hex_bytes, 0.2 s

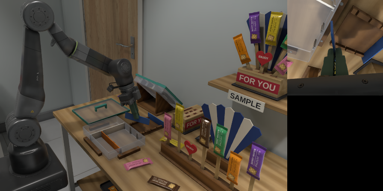R -26 542 989, 30 95 -12, 35 1 93, 2. Base. Camera 628, 0 41 91, 100 -1 0

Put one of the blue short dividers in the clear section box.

8D46DB7DD68380C483FFF800800800
